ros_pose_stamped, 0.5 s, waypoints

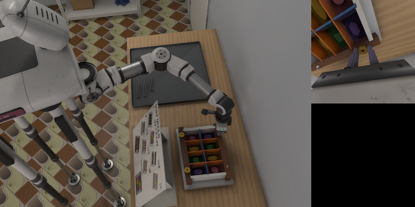R 770 -298 84, 1 -1 -100, 48 88 0, 27. Base. Camera 298 -845 1336, 16 55 -82, 93 -37 -7
pose: {position: {x: 0.7697, y: -0.2975, z: 0.0842}, orientation: {x: 0.248, y: 0.969, z: -0.001, w: 0.008}}
gripper: {position: 0.0267}
base: {forward: 0.0000, left: 0.0000, turn_left: 0.000}

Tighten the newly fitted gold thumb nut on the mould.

pose: {position: {x: 0.7684, y: -0.2970, z: 0.0841}, orientation: {x: 0.293, y: 0.956, z: 0.000, w: 0.010}}
gripper: {position: 0.0417}
